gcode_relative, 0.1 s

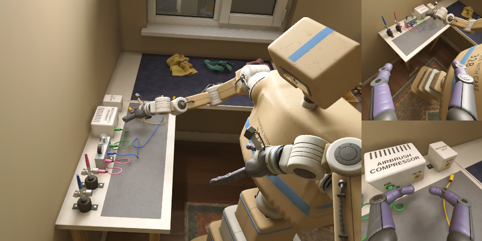R 475 -571 70, 59 -58 -57, -70 -71 0, 27, tips 0 -22 130, 0 22 131. L 268 87 388, 24 -66 -71, -85 -50 18, 126, tips 0 75 146, 0 -74 147. Base. Camera 566 548 945, -24 -74 -63, -96 26 6

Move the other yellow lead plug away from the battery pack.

T1 G91 G1 X-7.1 Y-21.9 Z-5.6 A-0.1 B-0.2 C-1.5 S27.0
T2 G91 G1 X0.0 Y-0.3 Z0.0
